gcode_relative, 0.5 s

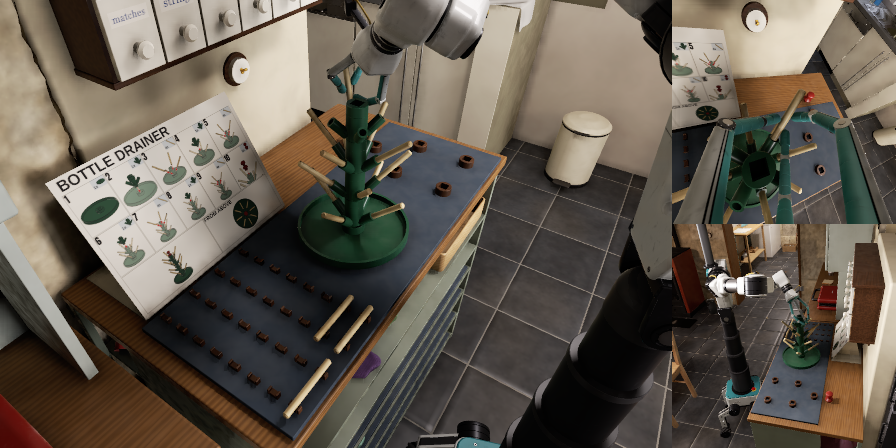R 500 -352 327, 40 -58 -71, -87 -48 -9, 21, tips 0 -12 200, 16 10 201, -16 11 201. Camera 333 480 723, 17 -73 -66, -97 -23 0

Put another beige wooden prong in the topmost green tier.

G91 G1 X-13.5 Y81.3 Z32.7 A10.4 B6.4 C-12.9 S41.3
M100 (thumb) 0.0 -13.4 -0.8
M100 (index) 6.9 3.6 -0.9
M100 (middle) -6.8 3.7 -0.9
